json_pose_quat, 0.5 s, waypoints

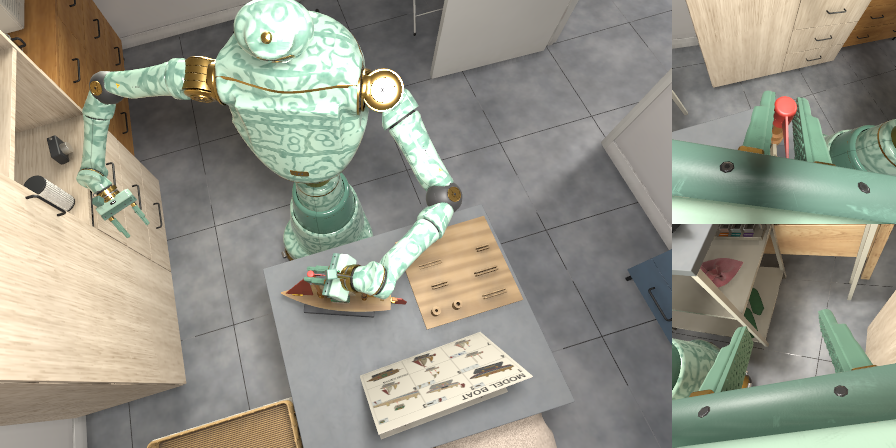R 354 -534 192, 55 56 -62, 71 -70 0, 62. L 479 101 356, -9 -86 -51, -99 11 0, 18. Base. Camera 735 281 1414, -36 -12 -93, -14 99 -7
{"right": {"position": [0.354, -0.534, 0.192], "rotation": [0.168, -0.830, -0.346, -0.405], "gripper": 0.062}, "left": {"position": [0.479, 0.101, 0.356], "rotation": [0.368, 0.578, -0.649, 0.331], "gripper": 0.018}, "base": [0.000, 0.000, 0.000]}

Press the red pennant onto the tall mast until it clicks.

{"right": {"rotation": [0.167, -0.830, -0.346, -0.404]}, "left": {"position": [0.479, 0.101, 0.350], "gripper": 0.000}, "base": [0.000, 0.000, -0.001]}
